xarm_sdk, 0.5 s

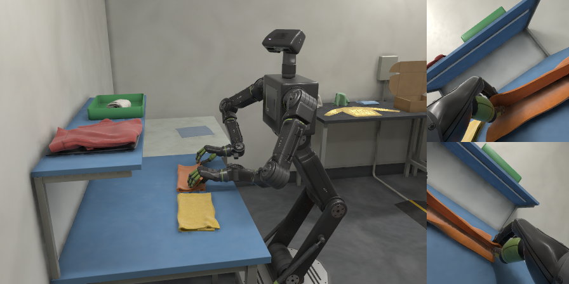R 420 -198 851, 74 0 -67, 67 -4 74, 1, tips 15 38 125, 21 55 126, 4 54 125, -12 48 122, -27 50 109. L 488 58 849, 73 -13 -67, -66 7 -75, 1, tips 15 -37 125, 21 -52 126, 4 -53 125, -13 -47 122, -27 -49 109. Base. Camera 624 1635 1574, -14 -94 -31, -99 16 -1
right.set_servo_cartesian([420.1, -198.5, 850.7, 132.5, -1.4, 88.5])
right.set_gripper_position(8)
right.move_thumb(15.5, 38.4, 124.7)
right.move_index(21.4, 55.2, 125.8)
right.move_middle(3.8, 53.6, 125.5)
right.move_ring(-12.2, 48.2, 121.9)
right.move_little(-27.2, 50.0, 109.4)
left.set_servo_cartesian([487.8, 57.7, 848.8, -131.8, -1.9, -98.6])
left.set_gripper_position(6)
left.move_thumb(14.9, -36.7, 124.6)
left.move_index(21.4, -52.2, 125.7)
left.move_middle(4.5, -52.6, 125.0)
left.move_ring(-12.9, -47.1, 121.8)
left.move_little(-27.3, -49.3, 109.3)
base.move(0.0, 0.0, 0.0)

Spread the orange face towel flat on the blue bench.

right.set_servo_cartesian([425.3, -199.2, 857.0, 134.7, -1.7, 88.4])
right.set_gripper_position(176)
right.move_thumb(15.3, 31.2, 124.7)
right.move_index(21.4, 62.3, 125.7)
right.move_middle(3.8, 62.4, 125.4)
right.move_ring(-12.5, 62.3, 121.8)
right.move_little(-27.1, 62.9, 109.0)
left.set_servo_cartesian([493.2, 57.6, 855.7, -133.7, -2.0, -98.5])
left.set_gripper_position(171)
left.move_thumb(14.9, -31.4, 124.7)
left.move_index(21.4, -62.9, 125.6)
left.move_middle(3.7, -61.8, 125.1)
left.move_ring(-12.9, -61.8, 121.7)
left.move_little(-28.1, -63.3, 109.1)
base.move(-0.2, 0.0, 0.0)
